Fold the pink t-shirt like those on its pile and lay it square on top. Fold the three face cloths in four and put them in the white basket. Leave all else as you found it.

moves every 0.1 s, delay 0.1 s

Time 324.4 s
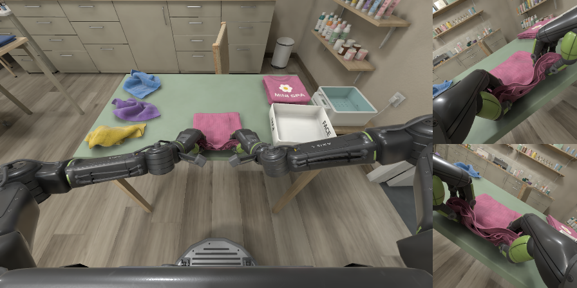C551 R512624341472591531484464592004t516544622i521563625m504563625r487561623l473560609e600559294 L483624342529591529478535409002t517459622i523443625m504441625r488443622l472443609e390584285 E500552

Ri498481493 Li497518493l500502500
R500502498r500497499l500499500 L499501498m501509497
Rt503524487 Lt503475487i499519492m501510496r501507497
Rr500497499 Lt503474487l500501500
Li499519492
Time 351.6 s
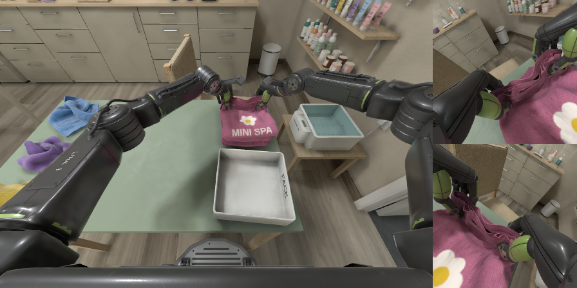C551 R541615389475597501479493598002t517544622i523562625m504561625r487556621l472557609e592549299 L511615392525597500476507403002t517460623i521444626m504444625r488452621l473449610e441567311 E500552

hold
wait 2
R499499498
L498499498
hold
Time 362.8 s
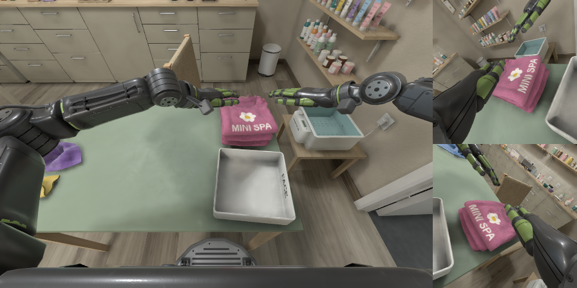C551 R558594348479597509436479574029t556604574i527643597m504653602r482645597l460623585e623542262 L498594348521597509433521428030t556396574i527357597m504347602r482355598l460378585e400561301 E500552

R501510502505484502500 L498511502505515497500
R500511502505484502500 L498511502505515497500
R500511502506485502500t499500500 L498511502505515498500
R500512502506485502500e494510512 L498511502505515498500
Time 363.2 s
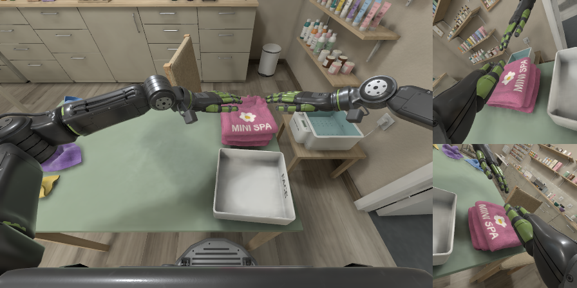C551 R558599349474596511422472556029t557604574i527643597m504653602r482645597l460623585e622548265 L498599350527596511420528448030t556396574i527357597m504347602r482355598l460378585e397565299 E500552

R500512502505484502500 L499512503505515498500
R499513503505484502500 L499514503505515497500
R499516504503485504500 L499516503503515495500
R498518504502485505500e486524520 L501518504502515494500
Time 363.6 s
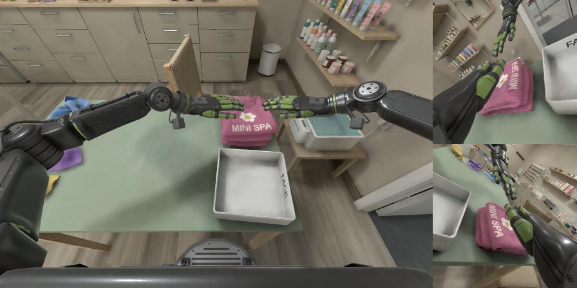C551 R558605351467594512412465534029t555604574i527643597m504653602r482645597l460623585e620553270 L498605351532594511411534469030t556396574i527357597m504347602r482355598l460378585e398570298 E500552

R497522504501485505500e482528523 L503522505502516494500
R496524503501486505500e480527523 L503523504501515494500
R496522503501488505500e479526521 L503522503501512495500
R497517502501490504500e480523518 L503517502501510496500
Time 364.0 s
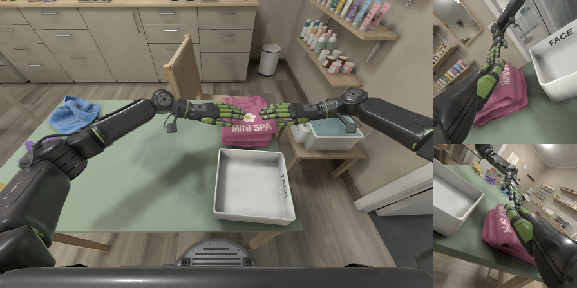C551 R557613352459591506410458515029t555604574i527643597m504653602r482645597l460623585e613564279 L499613353541591504410542488030t556396574i527357597m504347602r482355598l460378585e405582298 E500552

R497512501501493502500 L502512501501508497500
R498508500500496501500 L501507501501504498500
R498502500
L499500499
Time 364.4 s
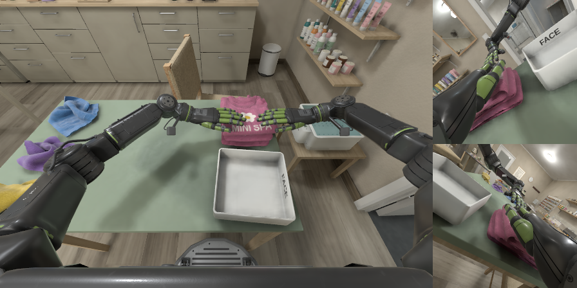C551 R556620353453588501412453502029t555604574i527643597m504653602r482645597l460623585e606570284 L501620354547588499412547501030t556396574i527357597m504347602r482355598l460378585e412586298 E500552

hold
hold
R497503500 L501503499500501500500
R495507501501500500500e494509503 L504507500
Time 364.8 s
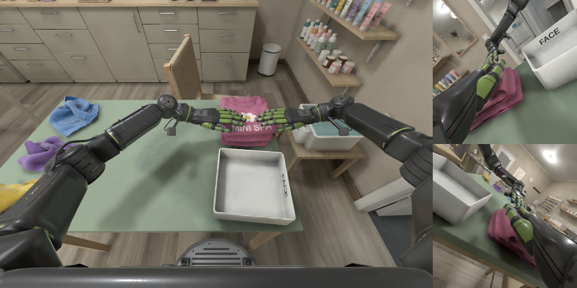C551 R556621353453588500412453502029t555604574i527643597m504653602r482645597l460623585e606571285 L501621354547588499412547501030t556396574i527357597m504347602r482355598l460378585e412587298 E500552

R493509502e492511504 L505508500
R494508502e492509504 L505508500501500501500
Re495505503
R498500499
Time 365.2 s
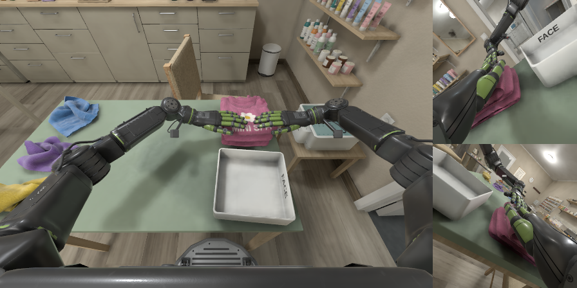C551 R553625354453588501412453502029t555604574i527643597m504653602r482645597l460623585e604574286 L503624354547588499412547502030t556396574i527357597m504347602r482355598l460378585e415588299 E500552

hold
L499499499
hold
hold
hold
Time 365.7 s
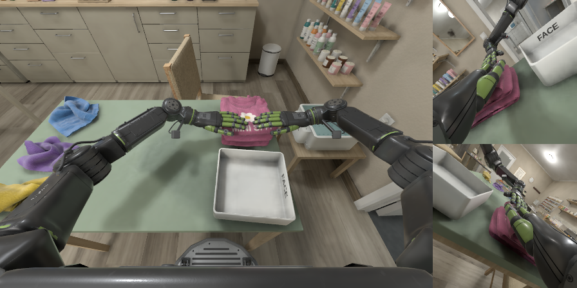C551 R553625355453588501412453502029t555604574i527643597m504653602r482645597l460623585e604575286 L503625354546589499411546502030t556396574i527357597m504347602r482355598l460378585e415588299 E500552

hold
R499498499
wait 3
R499499499 L499499500
R499500499 L499500500
R499502499e496506501 L500502499
R499503499e496507501 L500504499
R499504499e496506501 L499504499
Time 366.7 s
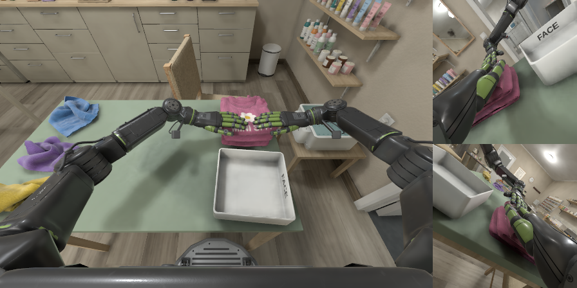C551 R553625355453588501412453502029t555604574i527643597m504653602r482645597l460623585e603576286 L503625355546589499411546502030t556396574i527357597m504347602r482355598l460378585e416588299 E500552

R499504499 L499504498500500499500
R499504499 L499504499
R500504499 L500505499
R500504499500499499500 L500504499
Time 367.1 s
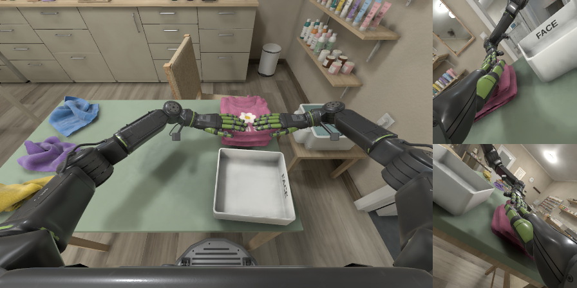C551 R553628355453588501412453502029t555604574i527643597m504653602r482645597l460623585e602577286 L503628354547588499412547502030t556396574i527357597m504347602r482355598l460378585e416590298 E500552

R499504499 L499504499
R498504499 L499504499
R499505499 L499505499
R499505499 L499505499
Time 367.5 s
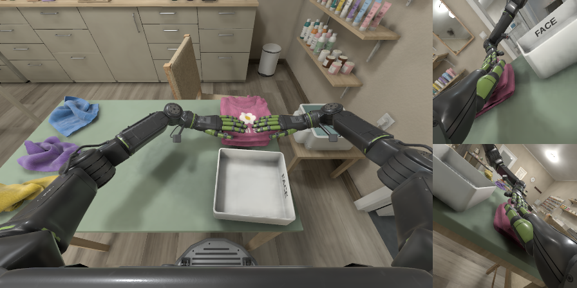C551 R553630355453588501412453501029t555604574i527643596m504653602r482645597l460623585e601578286 L503630354547588499412547502030t556396574i527357597m504347602r482355598l460378585e417591298 E500552

R499505499 L499505499
R499505499 L499505499
R499505498i500500501 L499505499
R499504499r500499500 L499504499
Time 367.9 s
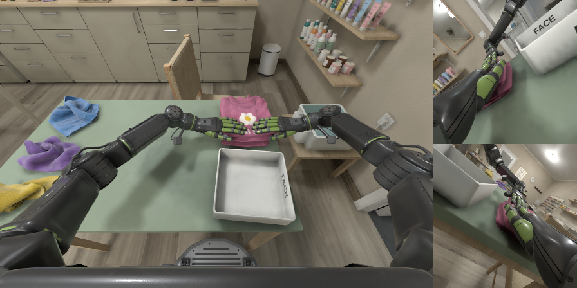C551 R553633355453588501412453501029t555604574i527644596m504653602r482645597l460623585e599580287 L503633354547588499412547502030t556396574i527357597m504347602r482355598l460377585e418592297 E500552

R499503499e496506500 L499502499
Rm501500500e497506500 L499501500
Rr500499501 Li500500501
Ri499499501 L500500499l500500501
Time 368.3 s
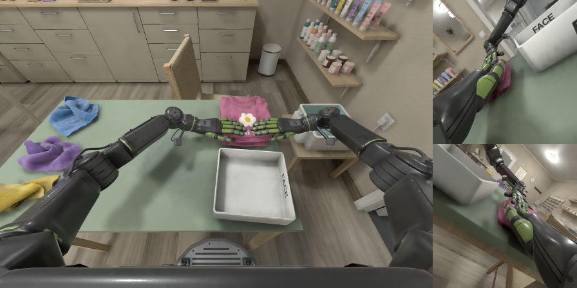C551 R553634355453588501412453501030t555604574i527644596m504653602r482645596l460623585e599581287 L503634355547588499412547502030t556396574i527357596m504347602r482355597l460377584e419592297 E500552

hold
Ri500498501 Ll501500501
Rm500500501 Ll501501501
hold
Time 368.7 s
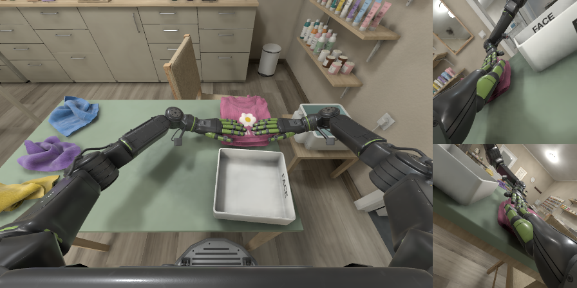C551 R553634355453588501412453501029t555604574i526643597m505654602r482645597l460623585e599582287 L503634355547588499412547502030t556396574i527356597m504347602r482355597l460377585e419593297 E500552

hold
Ri500500501r500500502
Rm500499500
Li499501500l500500501
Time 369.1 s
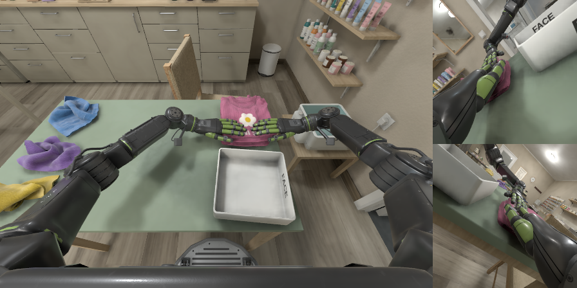C551 R553634355453588501412453501029t555604574i527643597m505654602r482645597l460623585e599582287 L503634354547588499412547502030t556396574i527356597m504347602r482355597l461377585e419593297 E500552

Rm500500499
Rm499499499 Ll499501501
Ri500500499m499500498 Ll499500500
Ri500501499m500500498
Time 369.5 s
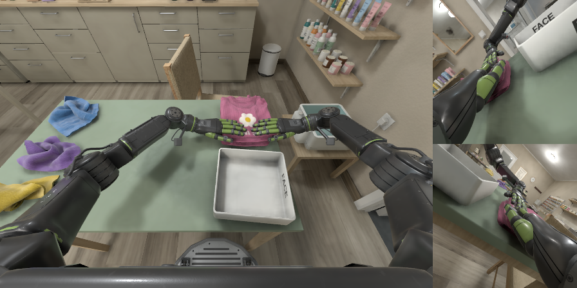C551 R553634355453588501412453501028t555604574i527643598m505652605r482645598l460623585e599581287 L503634354547588499412547502030t556396574i526357597m504347602r482355597l461377585e419593297 E500552

Rm500500497 Li501500501l500501500
Rm500505491 Ll500501501
R499500499m500504491r501500500 L499500499
R499501499m500505493l499499500 L499501499
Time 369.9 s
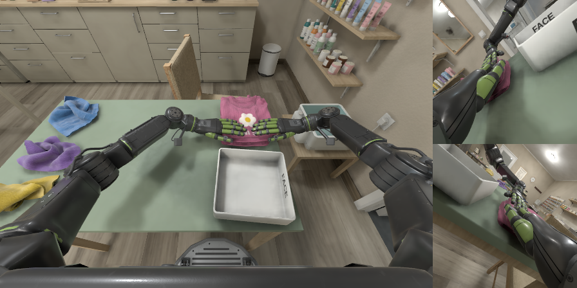C551 R553634355453588501412453501029t555604574i527644596m504653601r482645598l460623585e599581287 L503634354547588499412547502030t556396574i527356597m504347602r482355597l460377585e419593297 E500552

R499502499m500499502r501500499 L499502499
R499502499i500499501r500499500 L499502499
R499503499m500496507r500499500 L499503499
R500503499m500498504l500499501 L499503499l500501501e501498501
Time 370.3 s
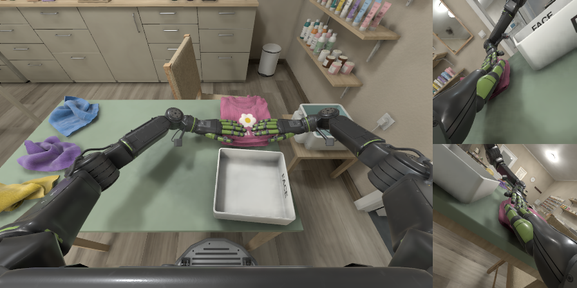C551 R553635355453588501412453501030t555604574i527644596m504654600r483645597l460623584e598582287 L503635355547588499412547502030t556396574i527356597m504347602r482355597l460377585e419593297 E500552

R500503499500501499500m500500502 L499503499
R499503499m500501500l500499502 L499503499
Ri500499501
Rm500501499r500499502l500499502
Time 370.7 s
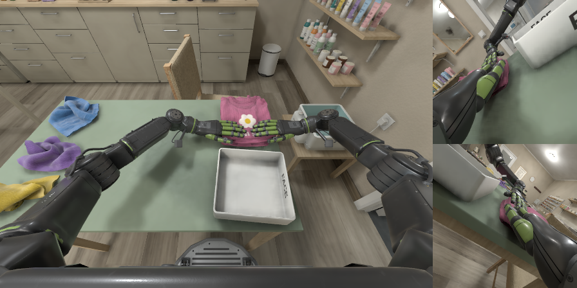C551 R553636355453588501412453502030t555604574i527644596m504654601r483645596l460623584e598583287 L503636355547588499412547502030t556396574i527356597m504347602r482355597l460377585e419593297 E500552

Rm500501498 Ll501501501
hold
Ri501499501m500501498r499498503l500498502
Ll500501501
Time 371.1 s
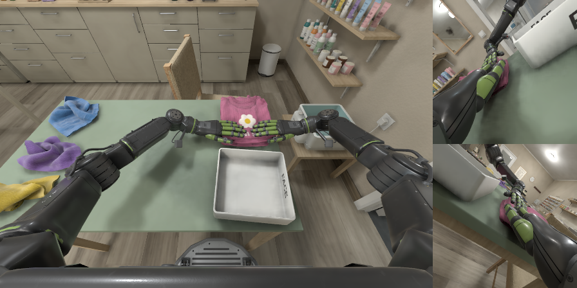C551 R553636355453588502412453502029t555604574i527644597m504654602r483646597l460623585e598583287 L503636355548588499412548502030t556396574i527356597m504347602r482355597l461377585e419593297 E500552

R499497499m500501497 L499496499499500501500
R499491499499500499500i500499501m500501496 L499490499
R500482500r500499501 L498482499
R500473500m500502495 L498474499i500501500
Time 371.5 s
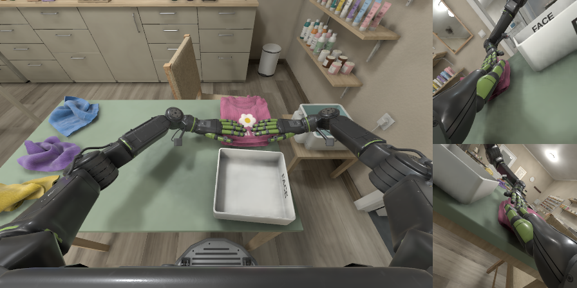C551 R553635355453588501412453502029t555604574i527643597m504654602r482645598l460622586e599582287 L503635354547588499412547502030t556396574i527357597m504347602r482355597l460378585e418592298 E500552

R499469499i500501500m500500501r500500499l500501500 L498469499500499500500i500500499
R499470498499502499500m500500502l500501499 L498470499499498501500l500499499
R500472498499506498500m500498504r500501499l500501499 L498472499499494503500e486483503
R501474498499509496500i500501499r500501499 L497475498499490504500e481480502
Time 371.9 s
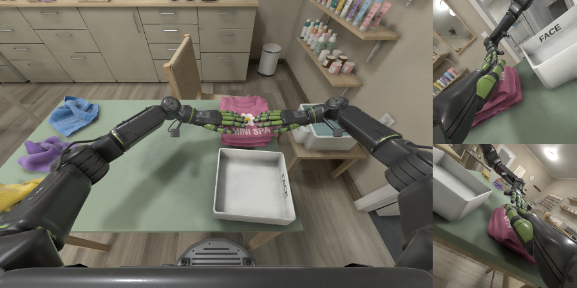C551 R554622355455589501411455504030t555604574i527644597m504655600r482644598l460622586e603577284 L503622354545589499411545499030t556396574i527357596m504347602r482355598l460377585e414587299 E500552

R500476496498511495500i500501498 L497477496499489504500
R500477494498512496500e519483484 L496477494498488504500
R501478493499513496500 L495478493498488505500
R502478493499513495500i500501498 L495479492498488505500
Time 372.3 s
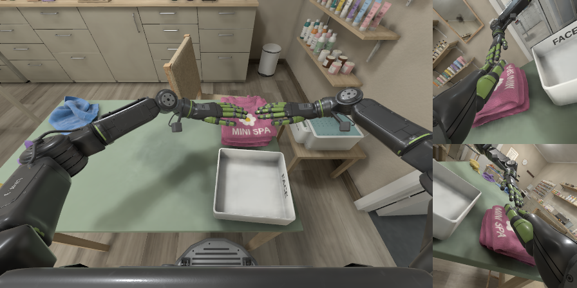C551 R555612353461592506410461521029t555604574i527643598m504654602r482645598l460623585e612571277 L501612353539592505410539482030t556396574i527357596m504347602r482355598l460377585e405579299 E500552

R502480491498512496500i500501498 L495480491498488504500
R502480490499512496500i500502497 L494480491498487504500
R502482489499512495500i500502497 L494482490498487505500
R503483488499512495500 L494484489498488505500
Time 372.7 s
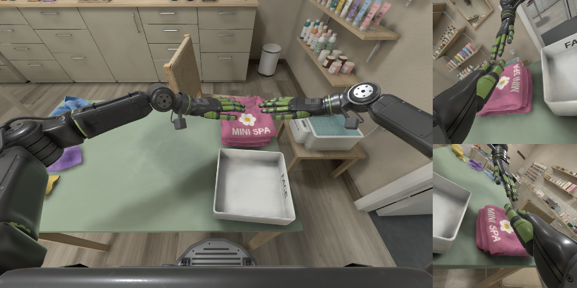C551 R556604350470595511413468539028t555604574i527641600m504654602r482645598l460623585e619564269 L499604350530595509412532464030t556396574i527357596m504347602r482355598l460377585e399567299 E500552

R504486487498512496500 L493487488498488505500
R504488486498512496500 L492488487498488505500
R504490486498511496500 L492490487498488504500
R504492487498510496500 L492493488499489504500
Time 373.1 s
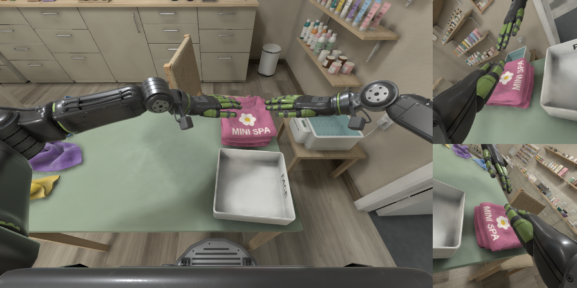C551 R558599345478597513420475555028t555604574i527641600m504654602r482645598l460623585e623558261 L496599345521597512418524448030t556396574i527357596m504347602r482355598l460377585e395559298 E500552

R502495489499509496500 L494495490499492503500
R501496492500506497500 L495496492499494502500
R501498495499503499500 L497498495499496501500
L498499498
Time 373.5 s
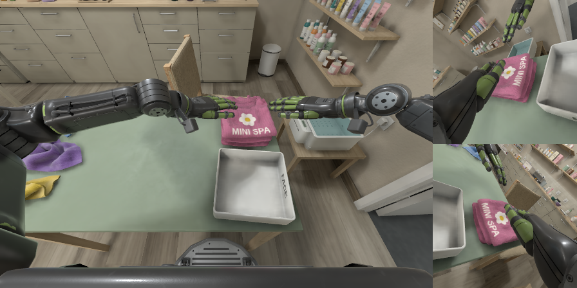C551 R560597341484598514426479563028t555604574i527641600m504654602r482645598l460623585e626556256 L493597342516598513423521439030t556396574i527357596m504347602r482355598l460377585e394558298 E500552

hold
hold
hold
Lt505503502i499502504m500501501
Lt521524515i498508509m500509508r501503503l500501501
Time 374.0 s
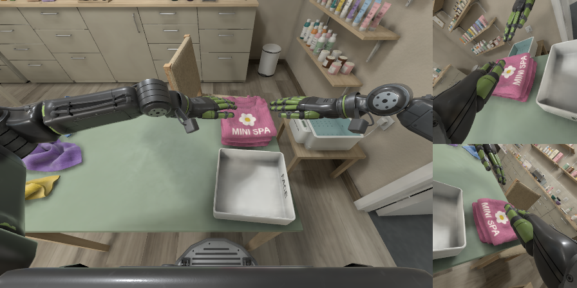C551 R560597341484598513426480564028t555604574i527641600m504654602r482645598l460623585e626555256 L493597342516598512424520438030t556396574i527357596m504347602r482355598l460377585e394558298 E500552

Lt519554533i496523520m500524517r502514512l502504505
Lt493581546i495532523m500533520r504524518l505507509
Lt448592536i496524516m500536515r504525517l509514514
Lt446567519r503523512l509516513
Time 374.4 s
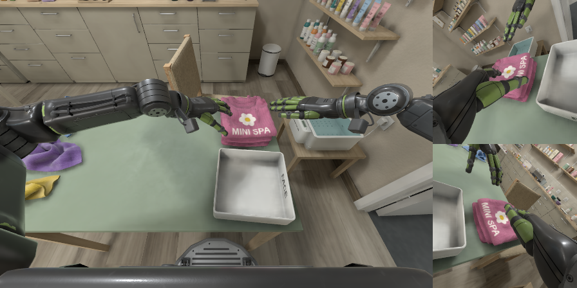C551 R560597341484598513426480564028t555604574i527641600m504654602r482645598l460623585e626555256 L493597342516598512424520438065t570458614i522382618m504374621r485373612l464382591e394558298 E500552

Li499509504m500514503r502515507l506511508
Lt486516497r501510504l503505503
Lt491507498i500504502
Rt501500500i500500499 Lr500502500
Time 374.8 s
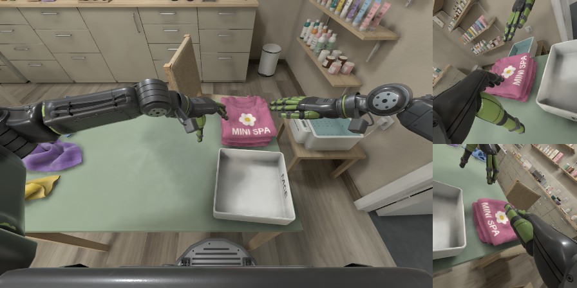C551 R560597341484598513426480564028t555604574i527641600m504654602r482645598l460623585e626555256 L493597342516598512424520438096t521510624i521394624m504393626r488392622l472398604e394558298 E500552

Rt514488507i499494506m500496504r500499501
Rt523462524i497482515m500484513r502493508l501498502
Rt509432541i495473519m500467520r503480517l504496505
Rt472411544i496474515m500468517r504473519l508490511
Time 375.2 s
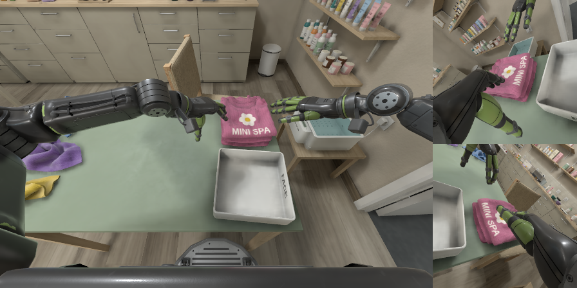C551 R560597341484598513426480564036t574584587i524627613m504644611r483641602l460622586e626555256 L493597342516598512424520438096t515512623i521396625m504394626r488393621l473399604e394558298 E500552

Rt441417528m500471510r504472516l510484514
Rt452448510m500483504
Rt469473498m500489502r501489504
Rl502498501
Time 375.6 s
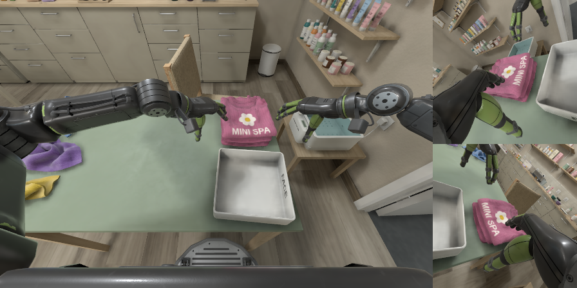C551 R560597341484598513426480564096t524494625i521607624m504609625r487611621l471605602e626555256 L493597342516598512424520438096t515512623i521396625m504394626r488393621l473399604e394558298 E500552

Rt493496498
hold
hold
Rt500499500l499503498
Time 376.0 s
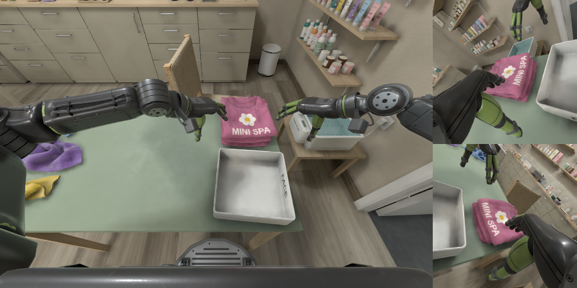C551 R560597341484598513426480564096t515488623i521606624m504606625r487607622l473601604e626555256 L493597342516598512424520438096t515512623i521396625m504394626r488393621l473399604e394558298 E500552

hold
hold
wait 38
B499506500
B496516500
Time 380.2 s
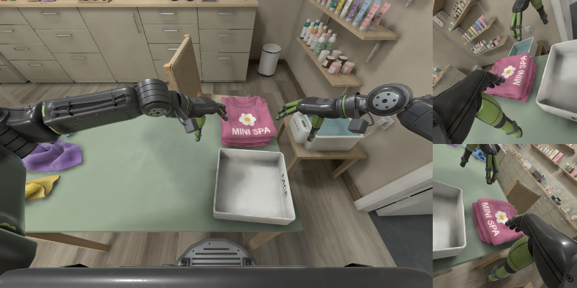C551 R560597341484598513426480564096t515487623i521606624m504606625r487607622l472602603e626555256 L493597342516598512424520438096t515512623i521396625m504394626r488393621l473399604e394558298 E500552

B493528500
R494496497 B490538500
B488547501
B486554501
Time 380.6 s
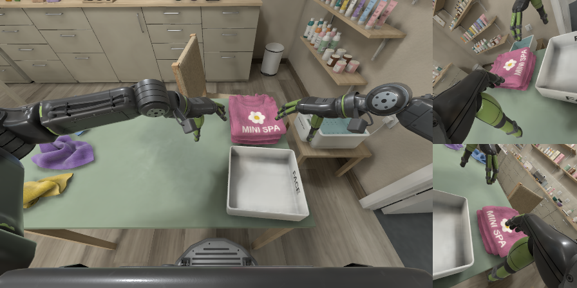C551 R559597340484598513426480564096t515487623i521606624m504606625r487607622l472603603e627555256 L492597341516598512424520438096t515512623i521396625m504394626r488393621l473399604e394557297 E500552

B485559500
B484562500
B484563501
B484562501
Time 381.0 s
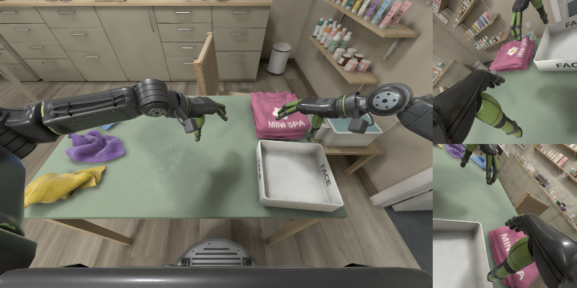C551 R560597340484598513426480564096t515487623i521606624m504606625r487607622l472603603e626555256 L492597342516598512424520438096t515512623i521396625m504394626r488393621l473399604e393558297 E500552

B485558500
B487553500
B489546500
B491537500
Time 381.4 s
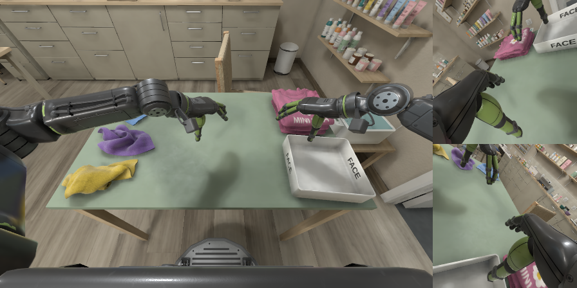C551 R561597341485598513426480564096t515487623i521606624m504606625r487607622l472603603e629555257 L493597342516598512424520438096t515512623i521396625m504394626r488393621l473399604e397558299 E500552

B493527500
B495515501
R503500499
hold
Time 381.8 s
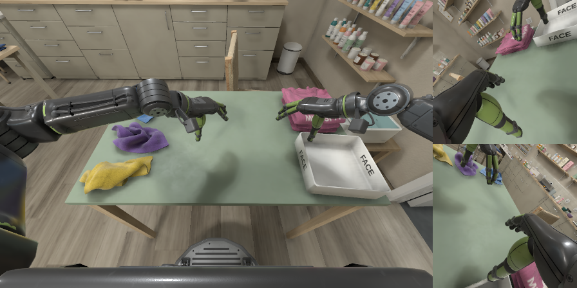C551 R561597341485598513426480564096t515487623i521606624m504606625r487607622l472603603e627555256 L494597342516598512424520438096t515512623i521396625m504394626r488393621l473399604e396558298 E500552

hold
hold
hold
hold
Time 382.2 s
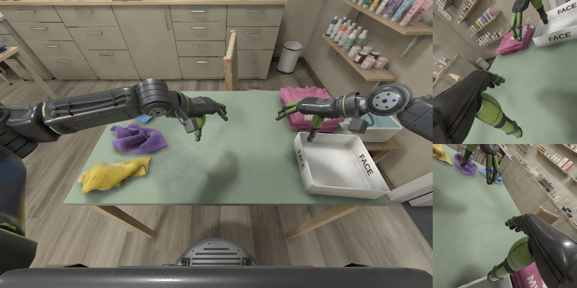C551 R560598341484598513426480564096t515487623i521606624m504606625r487607622l472603603e625555256 L493597342516598512424520438096t515512623i521396625m504394626r488393621l473399604e393558297 E500552

hold
hold
hold
hold
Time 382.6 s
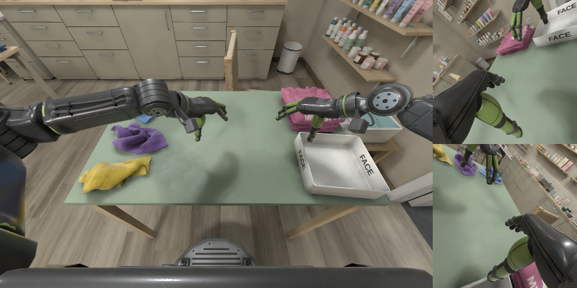C551 R560597341484598513426480564096t515487623i521606624m504606625r487607622l472603603e626555256 L493597342516598512424520438096t515512623i521396625m504394626r488393621l473399604e394558298 E500552

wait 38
R498499499t500503501i500497501m500497500r500497500l500499500 L498499499t500499501i500499500m500501500r500501500l499497499
R492499499500501500500t500501501i500498501m500499500r500499500l500501500 L493499499500499500500
R485500499500502499500t500503501i500497501m500497500r500497500l499500500 L487499499499498500500t500499500i500501500m500500499r500503500l499499500
R475500500499502499500l499501499 L480500499499497501500t500493502i500504501m500503500
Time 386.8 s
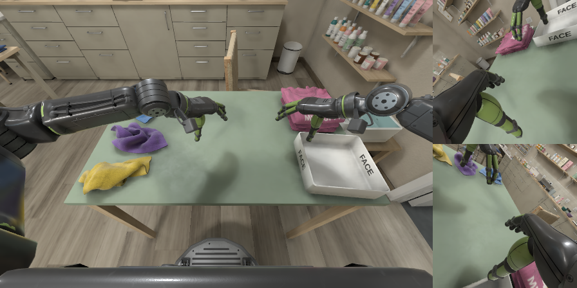C551 R559597341484598513427480565096t515489623i521605624m504604625r487605622l473601604e625556256 L492597342516598512424520438096t515512623i521395624m504394626r488394621l472397603e393557297 E500552

R468501501499503499500t500505501i500495501m500496500r500496500l500498501 L474500499499497501500t500495502i500505501m500504500r500504500l500503501
R460503500499505499500t500508502i500495501m500498500r500497500 L467500499499496501500t500497501i500503501m500501500r500503500
R455503500498506498500t500505500i500495500m500496500r500496500l500499501 L463500499498495501500t500493502i500504501m500501500r500505500l500503502
R453503500498505498500t500503500m500495500r500496500 L461501499498494501500t499497500i500503500m500504500
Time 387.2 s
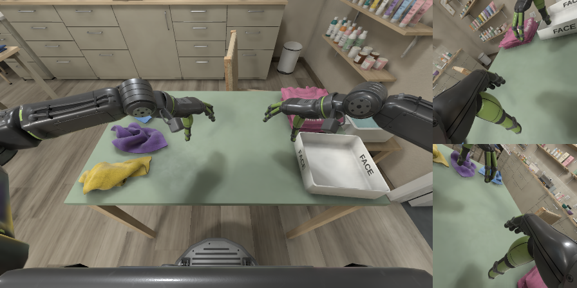C551 R546599341486598512430482569092t515493624i521600626m504601625r487602622l472601604e622557264 L481597342514598512428518433093t516507625i521400626m504397625r488398621l472401605e386557291 E500552

R454503501498505499500i500496500r500496500l500496502e477504536 L461501500498494502500i500504500r500506500l500502501
R454503501499506499500i500497500m500495500r500496500l500497501e474504536 L462500500498494502500m500505500
R454503501499506499500t500506499i500495500m500495500r500495500l501493503e469504537 L463500500498495502500t500499499i500503500m500505500r500506500l500502501
R454504500498506499500t500506499i500495500m500495500l500495502 L462500499498495502500t500497500i500503500m499505500l500503501
